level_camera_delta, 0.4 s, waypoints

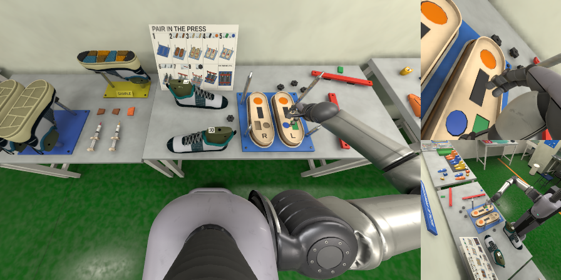R 371 546 357, -1 100 0, 26 0 96, 63, tips 13 1 104, 20 77 105, 5 77 105, -8 34 55. Base. Head 0 66. Camera 1441, 0 91 41, 100 0 0

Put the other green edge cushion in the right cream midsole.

R500500499t500500500i500500500m500500500r500500500 B518468500 E500500
